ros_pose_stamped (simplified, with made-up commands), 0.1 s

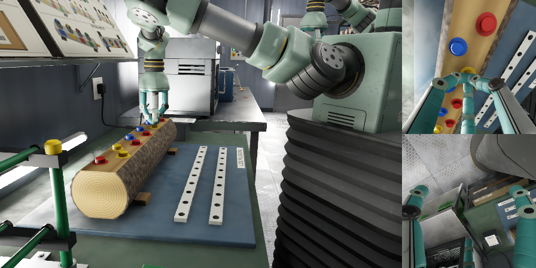R 359 -126 338, 0 0 -100, 0 100 0, 142, tips 0 -82 147, 71 41 147, -71 41 147. L 431 441 138, 1 0 -100, 24 -97 0, 0, tips 0 3 146, 5 -5 146, -6 -5 146. Base. Camera -405 731 331, 85 -46 -26, -47 -88 2
right_pose: {position: {x: 0.3590, y: -0.1257, z: 0.3384}, orientation: {x: 0.000, y: -1.000, z: -0.001, w: 0.000}}
right_gripper: {position: 0.1421}
right_thumb: {thumb_x: 0.0000, thumb_y: -0.0818, thumb_z: 0.1467}
right_index: {index_x: 0.0707, index_y: 0.0408, index_z: 0.1467}
right_middle: {middle_x: -0.0707, middle_y: 0.0408, middle_z: 0.1467}
left_pose: {position: {x: 0.4306, y: 0.4408, z: 0.1378}, orientation: {x: -0.993, y: -0.118, z: -0.006, w: 0.001}}
left_gripper: {position: 0.0000}
left_thumb: {thumb_x: 0.0000, thumb_y: 0.0033, thumb_z: 0.1457}
left_index: {index_x: 0.0053, index_y: -0.0054, index_z: 0.1457}
left_middle: {middle_x: -0.0055, middle_y: -0.0051, middle_z: 0.1457}
base: {forward: 0.0000, left: 0.0000, turn_left: 0.000}

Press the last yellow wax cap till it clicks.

right_pose: {position: {x: 0.3613, y: -0.1246, z: 0.3378}, orientation: {x: 0.000, y: -1.000, z: 0.000, w: 0.001}}
left_pose: {position: {x: 0.4297, y: 0.4419, z: 0.1236}, orientation: {x: -0.993, y: -0.119, z: 0.001, w: -0.001}}
left_gripper: {position: 0.0240}
left_thumb: {thumb_x: 0.0000, thumb_y: -0.0166, thumb_z: 0.1328}
left_index: {index_x: -0.0187, index_y: 0.0108, index_z: 0.1257}
left_middle: {middle_x: 0.0194, middle_y: 0.0111, middle_z: 0.1258}
base: {forward: 0.0002, left: -0.0001, turn_left: 0.000}
